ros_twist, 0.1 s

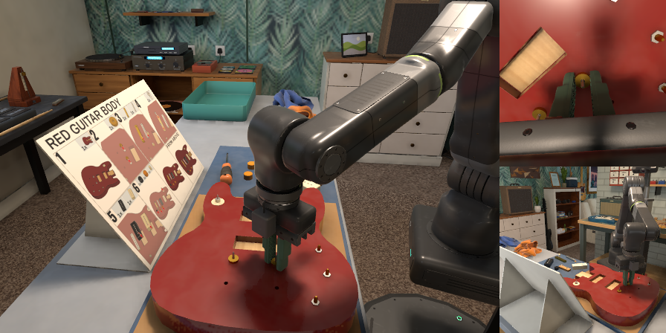R 429 417 71, 0 0 -100, -93 36 0, 16. Camera 307 824 471, 34 -82 -47, -92 -39 0

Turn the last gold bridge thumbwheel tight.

twist: {linear: {x: 0.000, y: 0.000, z: 0.000}, angular: {x: 0.00, y: 0.01, z: 0.04}}
gripper: {position: 0.031}
